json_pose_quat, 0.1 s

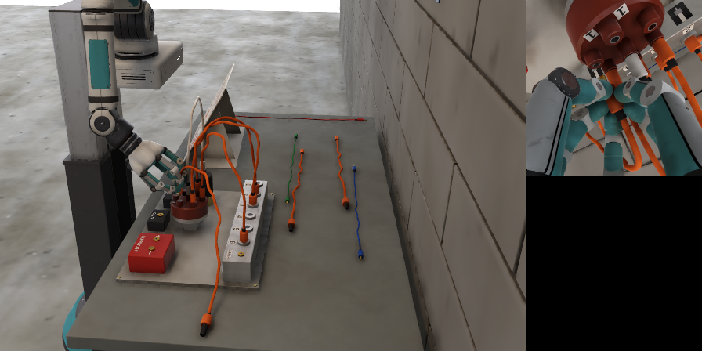R 273 -400 146, 72 0 -69, 69 1 72, 16, tips 0 -17 144, 12 -2 146, 9 13 143, -11 13 143, -13 -3 146. Base. Camera 631 -1770 832, -8 90 -42, 100 10 0
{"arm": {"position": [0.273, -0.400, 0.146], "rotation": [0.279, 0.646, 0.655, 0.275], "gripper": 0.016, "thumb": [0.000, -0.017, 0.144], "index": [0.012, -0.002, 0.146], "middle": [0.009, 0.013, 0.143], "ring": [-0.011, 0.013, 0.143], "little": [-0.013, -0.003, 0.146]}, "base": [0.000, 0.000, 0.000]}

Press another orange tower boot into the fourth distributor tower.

{"arm": {"position": [0.273, -0.400, 0.145], "rotation": [0.281, 0.639, 0.659, 0.280], "gripper": 0.001, "thumb": [0.000, -0.011, 0.142], "index": [-0.015, 0.009, 0.124], "middle": [-0.013, -0.008, 0.119], "ring": [0.012, -0.008, 0.118], "little": [0.015, 0.011, 0.120]}}
